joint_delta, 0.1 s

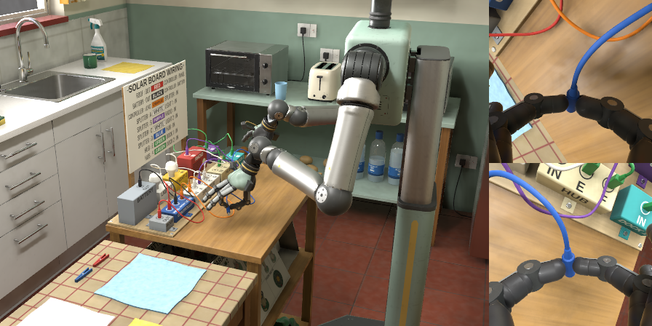R joints 5 30 -38 118 22 -88 88, 507 -211 117, 48 -18 -86, 31 -88 36, 5, tips 0 -14 129, 23 78 145, 0 9 132, -23 78 145. L joints 3 28 -41 116 22 -86 64, 477 182 76, 43 14 -89, -68 -60 -42, 6, tips 0 14 129, 23 -78 145, 0 -9 131, -23 -78 145. Torso joints 852. Base. Camera -57 1860 947, 25 -89 -37, -96 -28 1

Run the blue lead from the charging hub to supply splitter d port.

R570511420464541528601495t500507496i500500500m500490494r500500500 L486486516502521549518494t500494496i500500500m500509495r500500500 B500500500
